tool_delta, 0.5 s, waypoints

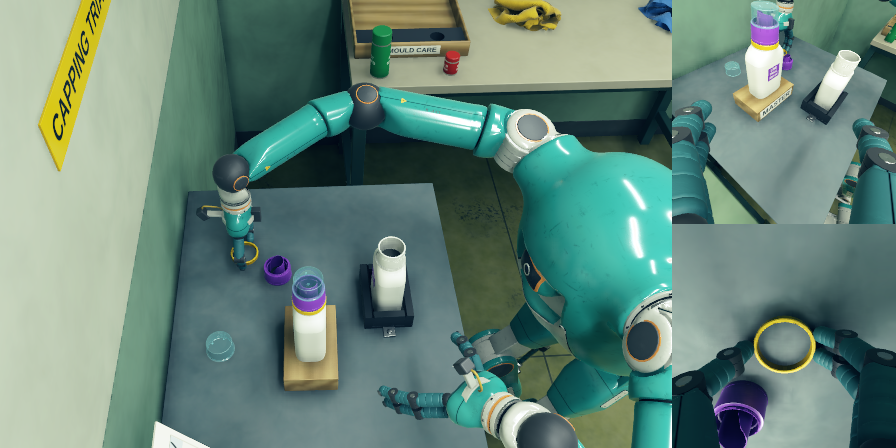R -186 1122 869, 0 100 -1, -2 1 100, 55, tips 0 -37 146, 12 35 147, -12 35 147. L 146 913 481, -54 49 69, 76 -7 64, 126, tips 0 75 145, 12 -74 147, -12 -74 147. Camera 1939, 1 76 64, 100 -1 0

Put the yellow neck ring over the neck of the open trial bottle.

R496498478500500500482t500513498i500491499m500490499 L500500500
